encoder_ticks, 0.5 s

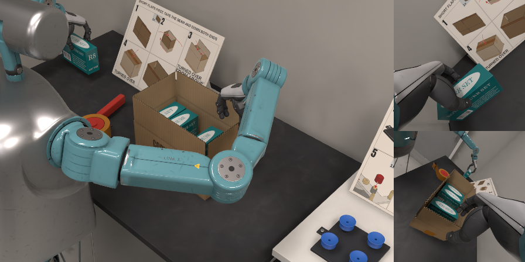R joints 81 56 -53 88 107 -86 -49, 514 -280 1027, 1 0 -100, 19 98 1, 57, tips 15 11 124, 21 82 125, 4 83 126. L joints 73 64 -63 67 80 -52 -3, 604 504 907, 0 0 -100, -100 5 0, 44, tips 15 -16 124, 21 -75 125, 4 -75 126. Torso joints 272. Base. Camera -437 -1027 1984, 57 52 -64, 68 -74 0
2968,2686,1442,3045,3268,1066,1494,57,15,11,124,21,82,125,4,83,126,2881,2774,1329,2811,2963,1457,2014,44,15,-16,124,21,-75,125,4,-75,126,272,0,0,2048

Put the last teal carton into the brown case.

2966,2686,1441,3045,3268,1068,1492,57,15,11,124,21,82,125,4,83,126,2967,2799,1345,3023,3027,1318,1964,29,16,-35,120,20,-62,122,4,-67,124,273,0,0,2048
